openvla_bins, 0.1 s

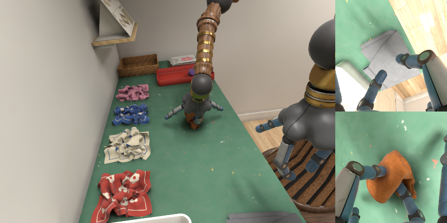R 127 11 1085, 1 39 92, 16 91 -38, 30, tips 0 -27 178, 136 0 166, 0 23 176, -133 0 168. L 301 131 502, 10 84 53, 94 -25 21, 35, tips 0 27 179, 146 0 157, 0 -27 179, -146 0 158. Base. Camera 644, -10 -84 -52

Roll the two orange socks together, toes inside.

128 129 126 117 129 128 71 128 129 128 128 128 128 128 126 128 127 128 128 128 128 128 128 128 128 46 128 128 128 128 128 128 128 128 128 128 128 128 128 128 128
